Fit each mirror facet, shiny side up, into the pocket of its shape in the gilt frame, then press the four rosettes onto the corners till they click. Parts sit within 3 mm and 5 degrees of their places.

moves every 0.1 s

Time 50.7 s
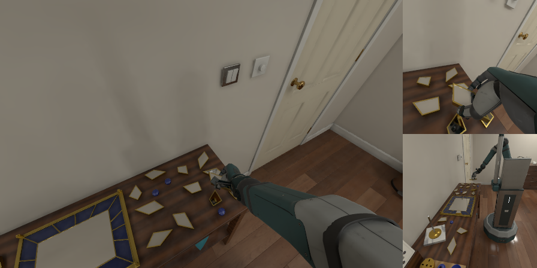C546 R518650328457589513537505593026t515517624i515573625m506545563e544538235 E557546

R499499500 B500500540
B500500550
R499500499500500500500 B500500558
B500500566
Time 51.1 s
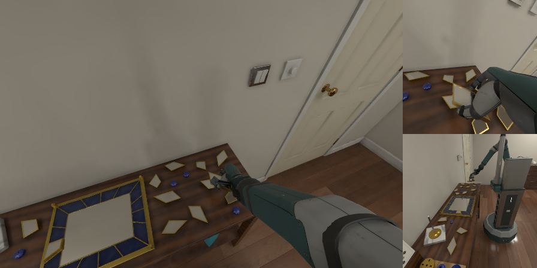C546 R518650328457589512537505593026t515517624i515573625m506545563e543538235 E557546

B500500572
R500499500 B500500575
B500500578
B500500579
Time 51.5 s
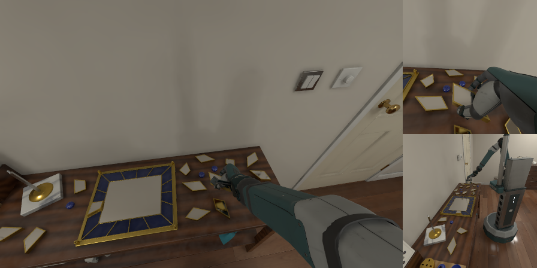C546 R518650328457589512537505593026t515517624i515573625m506545563e544538235 E557546

B500500578
B500500576
B500500572
B500501565
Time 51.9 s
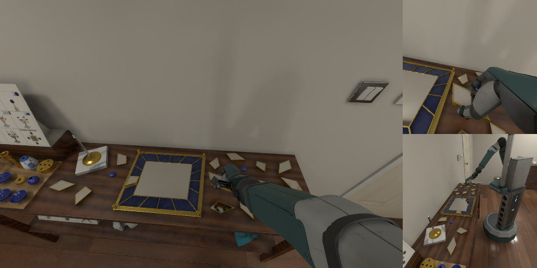C546 R518650328457589512537505593026t515517624i515573625m506545563e543538235 E557546

B500501557
B500501549
B500501540
B500501529
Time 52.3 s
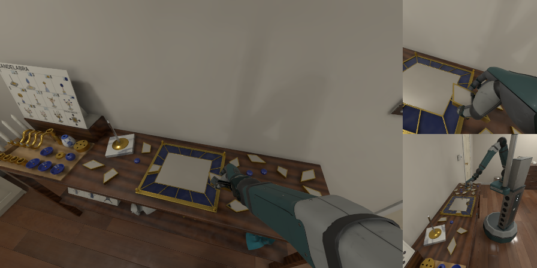C546 R518650328457589512537505593026t515517624i515573625m506545563e543538235 E557546

B500501518
R501500500
Rt502511498
hold
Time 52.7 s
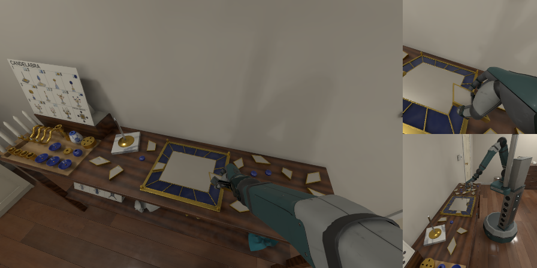C546 R518650328457590512537505593026t515517624i515573625m506545563e543538235 E557546

hold
R499500499 B500500500
R495503498500499500500
R489508495500497500500
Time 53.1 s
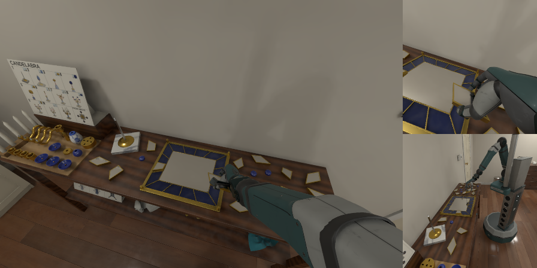C546 R517651327457589512536505593026t516517624i515573625m506545563e543538235 E557546

R480517491500495500500
R472523488500494501500
R471525488500494501500
R476523489500495501500
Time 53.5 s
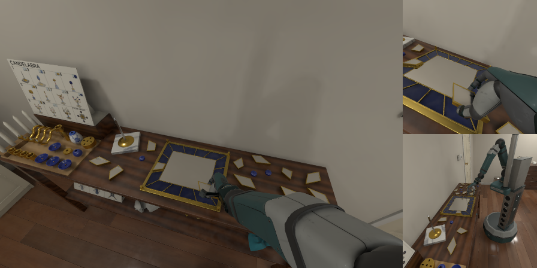C546 R506661323456589508528505596026t516517624i515573625m506545563e539541241 E557546

R485517493500497501500
R492510497
R497504499501499500500
hold
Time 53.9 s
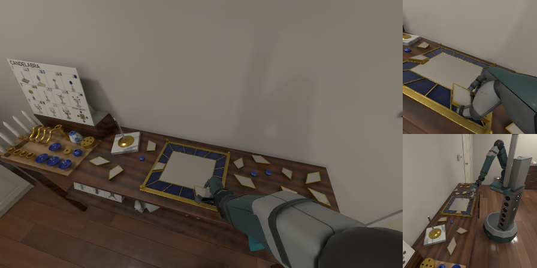C546 R503665321455589508526505596026t516517624i515573625m506545563e536543245 E557546

R500500499500500500500
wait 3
R500499500
hold
Rt500511498
hold
R500500500
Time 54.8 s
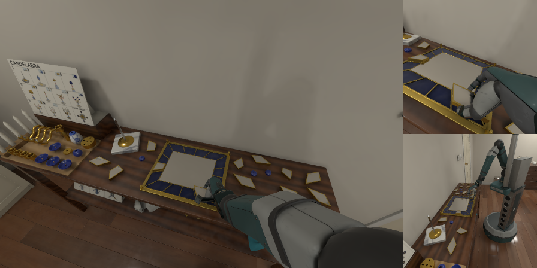C546 R503665321455589507526505596026t516517624i515573625m506545563e536543245 E557546

R500504500500499499500
R500509500499497497500
R500511500
R500510500
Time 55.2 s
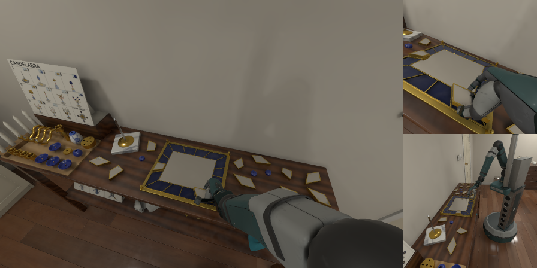C546 R503668321457590506524505597026t516517624i515573625m506545563e535545248 E557546

R500508499
R500506499
R500504499
R500503499
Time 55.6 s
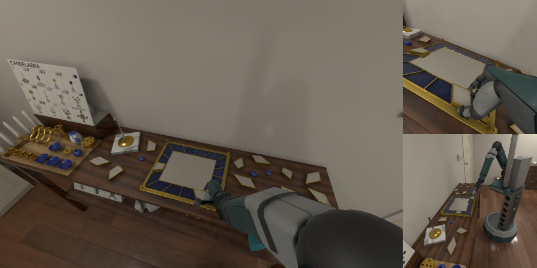C546 R503671321457590505523505597026t516517624i515573625m506545563e534546250 E557546

hold
R501501500
R501501501
R501501502
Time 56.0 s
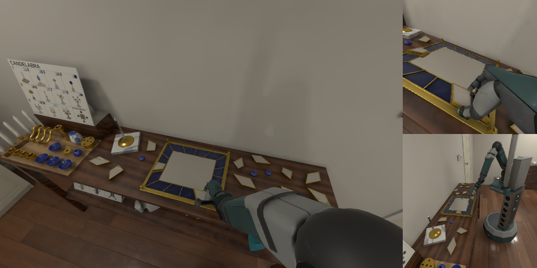C546 R503671321457590506524505597027t516517624i516573625m506545563e534546250 E557546

hold
R501501501
hold
R500502500t500509499i500493499
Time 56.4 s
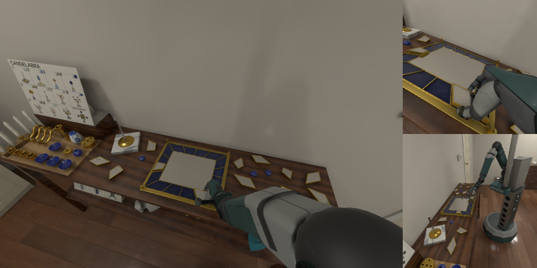C546 R503671322457590506524505597027t516516624i516572625m506545563e535546251 E557546

Rt500503500i500498500
Rt500499500i500501500
Rt500497500i500504500
Rt500496500i500506500
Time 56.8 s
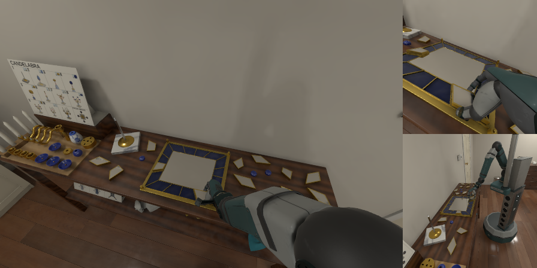C546 R503672322457590506524505597030t516513624i516572625m506545563e534546251 E557546

Rt500496500i500511501m500499505
Ri499512501m500499506
Rt499500500i499512500m500501507
Ri498511500m500500506
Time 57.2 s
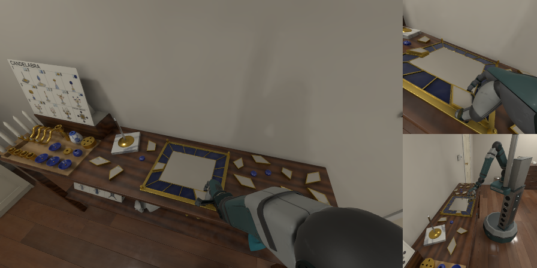C546 R503671322457590506524505597036t516510624i516578625m506544567e534546251 E557546

Rm500500505
Rt500501500m500499504
hold
hold
R499497499i498504500
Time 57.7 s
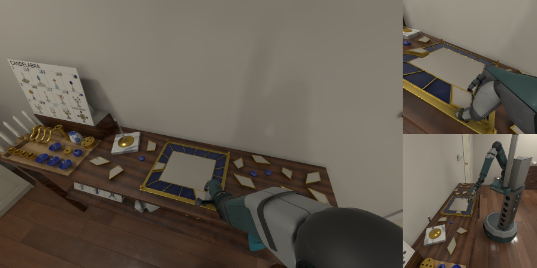C546 R503671322457590506524504597037t515512624i516584626m506543574e534546251 E557546

R500491500t500493500i498511499
R505484504499501500500t500481500i500518498
R513480508499503499500t500483501i501512500
R525485516498506499500t500486499i501507500
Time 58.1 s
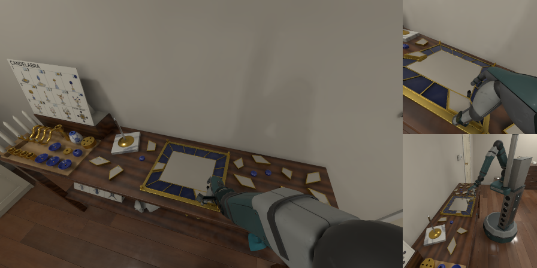C546 R506666323458591506526505596061t515496625i514602624m506543574e537543246 E557546

R535491523496508498500i501501500
R542496528495509498500
R546498530496509498500
R548500530496509498500
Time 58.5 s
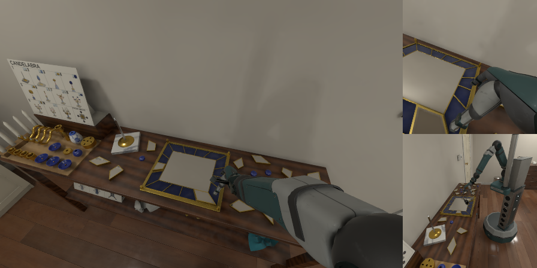C546 R522663335461592506538511592065t515491624i515599626m506543574e542544249 E557546

R549500530495509498500i500504499
R549499530495508498500
R549499530495507498500
R549499530495507498500
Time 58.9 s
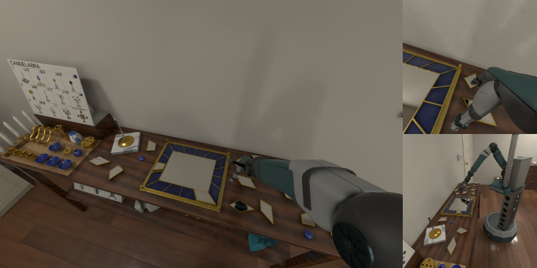C546 R542663347464593503549517586067t515491624i515602625m506543574e549549256 E557546

R549500530496507499500
R549500530496507499500
R548500529496506499500
R541502525496505499500
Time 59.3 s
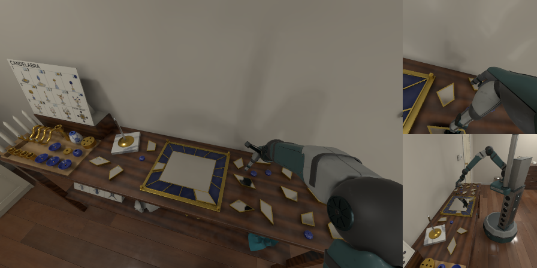C546 R562663360465594499557522579067t515491624i515603625m506543574e556556265 E557546

R532504519497504500500
R520505511
R510505505
R504503501
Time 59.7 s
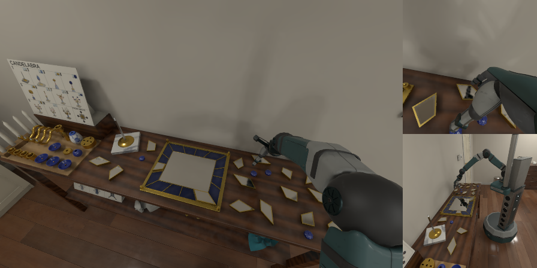C546 R571665366465594498560524576067t515491624i515603625m506543574e560562270 E557546

R501501500500500500500
hold
hold
hold
R495501504500499500500
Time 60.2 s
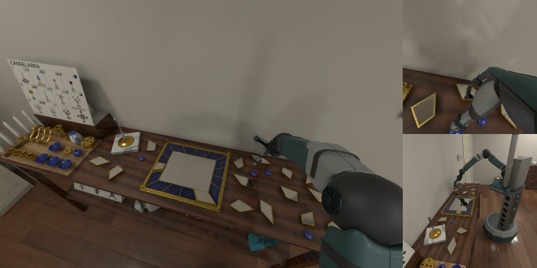C546 R571665366465594498560524576067t515491624i515603625m506543574e561562270 E557546

R490504508500498500500
R489509509500498500500
R491513507500498500500
R495512504
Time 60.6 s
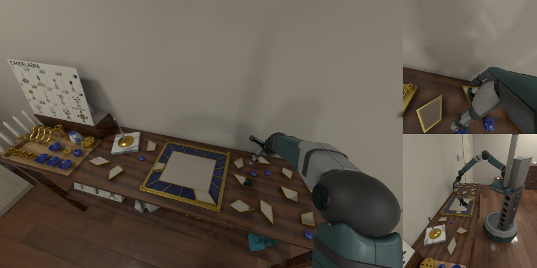C546 R568668369465594497558524577067t515491624i515603625m506543574e559566273 E557546

R498510501
R500505497
R502502494
R503500490500501500500
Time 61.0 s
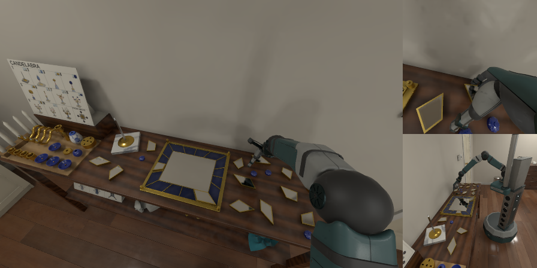C546 R567672368465594497558524578067t515491624i515603625m506543574e559566273 E557546

R504499488
R503500489500501500500
R502500492
R501498497
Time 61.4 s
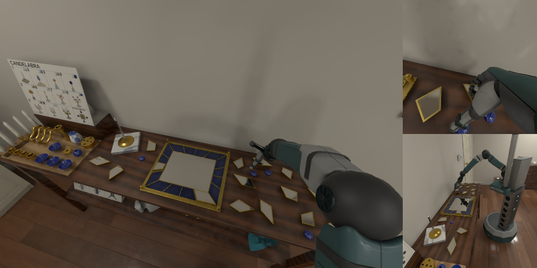C546 R568671364465594497559524577067t515491624i515603625m506543574e560564271 E557546

R501495500
R500489502
R500485501
R500485500
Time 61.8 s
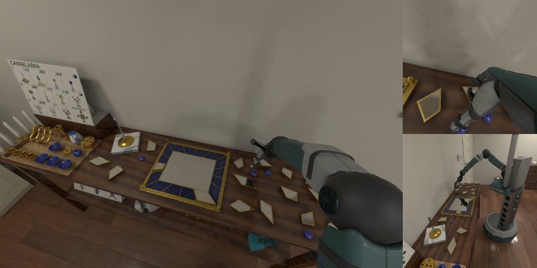C546 R568668364465594497559524577067t515491624i515603625m506543574e559562270 E557546

R500489500
R500495500
hold
hold
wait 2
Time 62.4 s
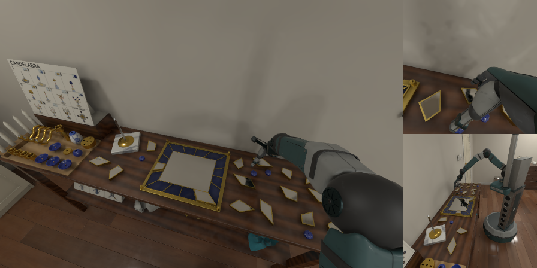C546 R568665365465594497559524577067t515491624i515603625m506543574e559561269 E557546

R505499496501499499500
R512499491501498498500t500508501i500494501
R523499483501497496500t500514501i500488501
R531500477502495494500t500513500i500488500
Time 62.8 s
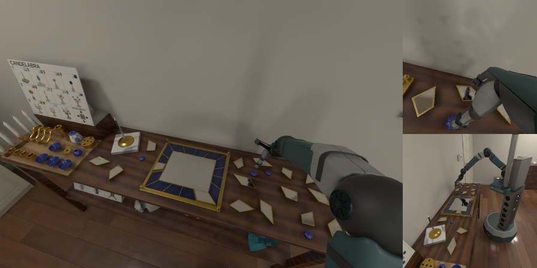C546 R574664361469595497558521579057t515498625i515596626m506543574e561559266 E557546

R538500473502495492500t500510500i500490500
R540501470501494492500t500499500i500501500
R542501470501494491500t500506500i500494500m500500499
R542501470501495491500t500504500i500497500m500500501
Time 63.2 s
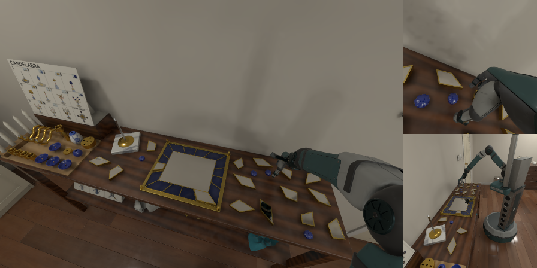C546 R591665349481598498553512584047t515505625i515589626m506543574e566554259 E557546

R542501469500495491500t500503500i500497500
R542501469499495490500t500499500m500500501
R543501469499496490500t500503500i500496500m500500499
R543501469499496490500t500501500i500498500m500500499
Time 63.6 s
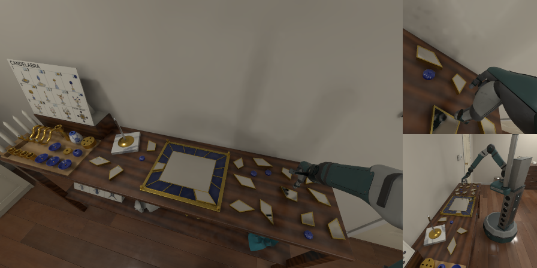C546 R606665337493600497549506587042t515508625i515586626m506543575e572551253 E557546

R542502469499496490500t500502500
R541502471498497490500t500498500
R535503475498497492500t500503500i500497500
R527505480498498494500t500507499i500493499m500500497
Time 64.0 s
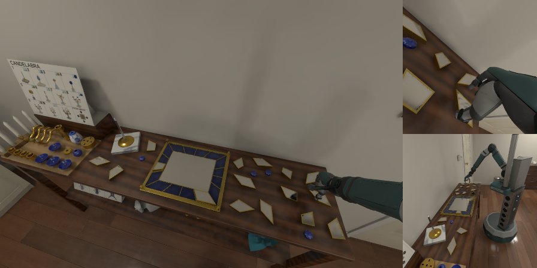C546 R624666325508600495545501590039t515509625i515584626m506543574e577550249 E557546

R517506487499499496500t500510499i500490499
R508506494t500498500i500503500m500500501
R503503498
hold
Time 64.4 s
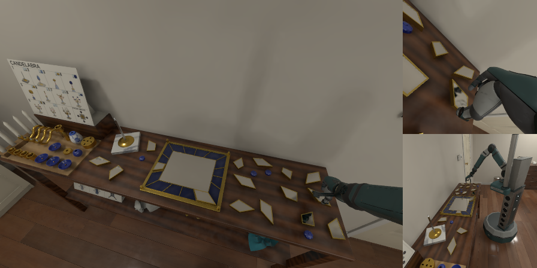C546 R630668321513599494543500590032t515514624i515579625m506543572e579550248 E557546

hold
hold
hold
R501504500
R502508500
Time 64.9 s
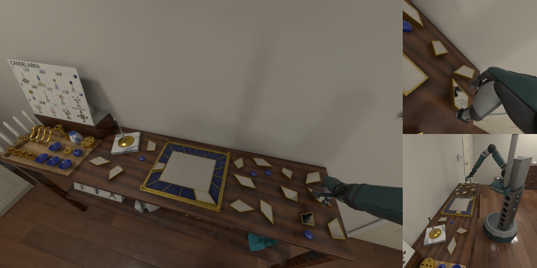C546 R630670320513599494543500590038t515510625i515584626m506543574e579551249 E557546

R502511500
R501512500500499499500t500505500i500496500
R500510500
R500507500500500500500i500496500
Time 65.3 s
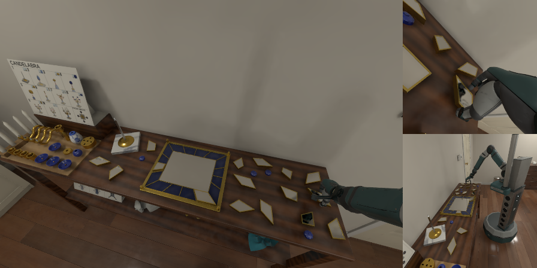C546 R630674320514599494543500590033t515514625i515580626m506543574e581553251 E557546

R500503500t500504500i500495500
R500501500t500503500i500495500
Rt500504500i500495500
Rt500504500i500494500
Rt500499500i500494500
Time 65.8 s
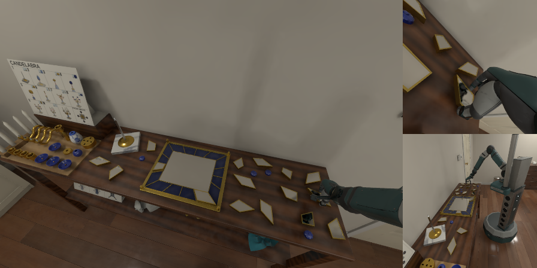C546 R630675321513599494543500590027t515517625i515575626m506543574e581554251 E557546

Rt500503499i500496499
Rt501508499i501493499m500500498
Rt501513498i501491498m500500497
Rm500500497
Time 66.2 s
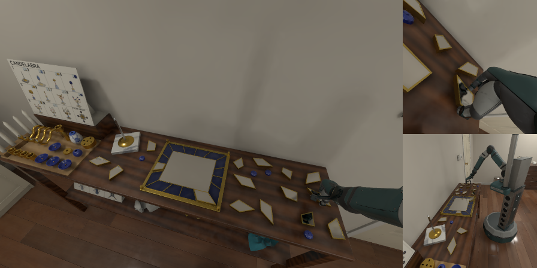C546 R630675321513599494543500590026t515518624i515574626m506544572e581554251 E557546

Rt501512498i501489498m500500497
Rm500500497
Rm500500497
Rm500500497
R500500500499498499500
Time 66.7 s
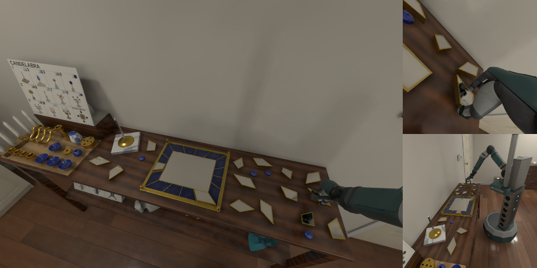C546 R630675321513599494543500590026t515518624i515574626m506544568e581554251 E557546

R499500500499495497500m500500497
R498500500498491494500
R498500500497488491500m500500497
R498500500497486490500
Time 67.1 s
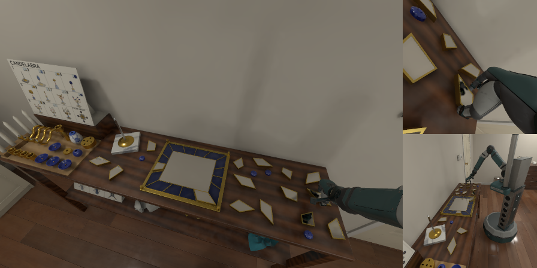C546 R630675321523597493532499595026t516518624i515574626m506544565e581554252 E557546

R498501500497486489500
R497501499498486488500t500511499m500501499
R497501499498486487500
R498501499499487487500
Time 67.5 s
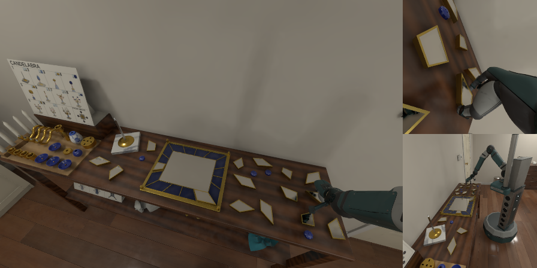C546 R630675321541591496511499599026t516518625i515574626m506544563e580553252 E557546

R498501499499488487500
R497502499500488486500
R497502499501488485500
R498501498501489485500
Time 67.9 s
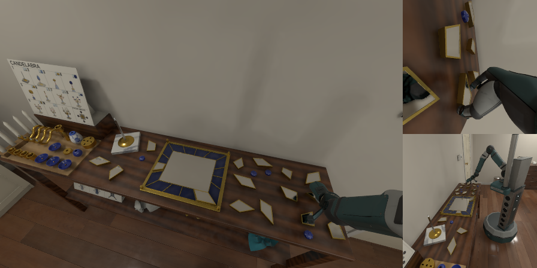C546 R630675321559580505493499600026t515518625i515574626m506545563e580554253 E557546

R498499498501491486500
R498492498501493488500
R496485499501495491500
R487482501501496496500
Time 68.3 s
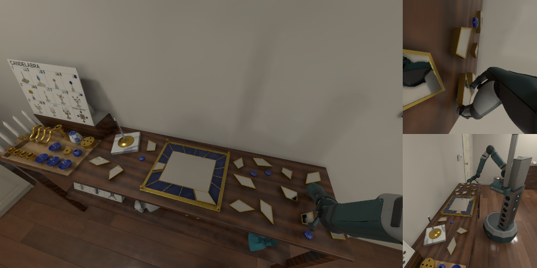C546 R629672320571570513482500598026t515518625i515574626m506545563e578553253 E557546

R477483503500495500500
R464489504499493501500
R454494505499492502500
R449497506499491502500
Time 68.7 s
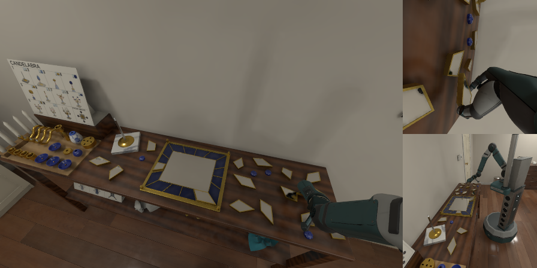C546 R617666322570569519473500596026t515518625i515574626m506545563e571548250 E557546

R447498507499490502500
R446499507499490503500
R445499507499489503500
R445499507499489502500
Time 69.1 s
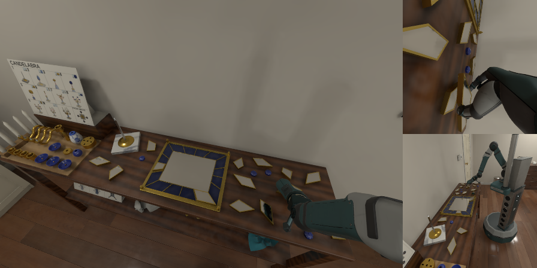C546 R592666325563572529457501590026t515518625i515574626m506545563e562545249 E557546

R445498507499489502500
R445498507499489503500
R445499507498489503500
R445499507498488502500
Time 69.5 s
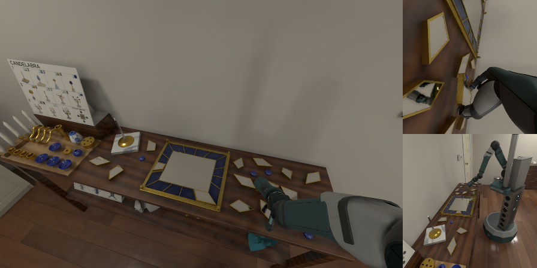C546 R569665328556574537443501582026t515518625i515574626m506545563e554544248 E557546

R444498507498488502500
R444498507498489502500
R444498507499489502500
R444499507498489502500
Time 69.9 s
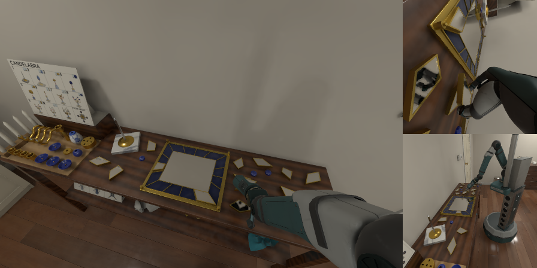C546 R546664331547576544430502571026t515518625i515574626m506545563e546544248 E557546

R444499507498489502500
R444499507498489502500
R444498507498490502500
R444498507498490502500
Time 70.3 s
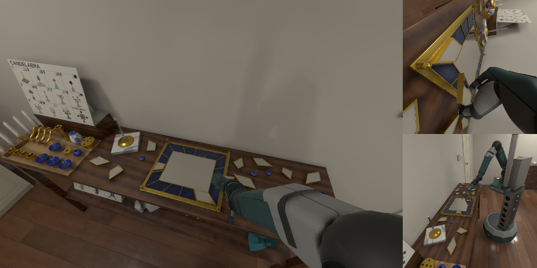C546 R524664335539578549420503560026t515518625i515574626m506545563e539545249 E557546

R443499506498490501500
R443499506498491501500
R444499506498491501500
R444498506498492501500
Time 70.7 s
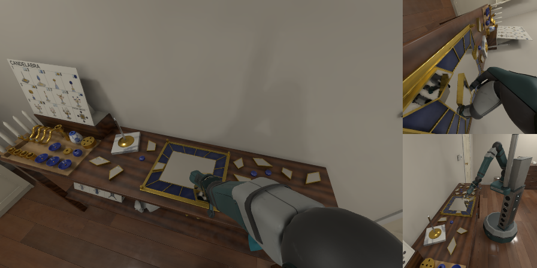C546 R503664338532580551413503550026t515518625i515574626m506545563e530548251 E557546

R444498506497492501500
R444498506498493501500
R445498506498493501500
R445499506498493501500
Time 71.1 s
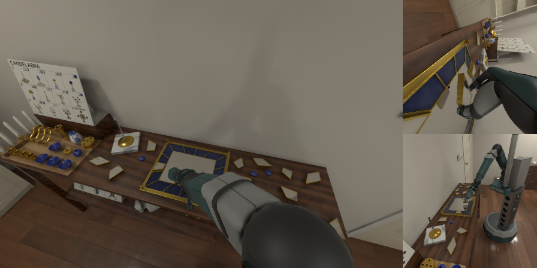C546 R477663341525582551408504538026t515518625i515574626m506545563e522552254 E557546

R445498506498494501500
R445498505498494501500
R447499505498494501500
R455501504499495500500
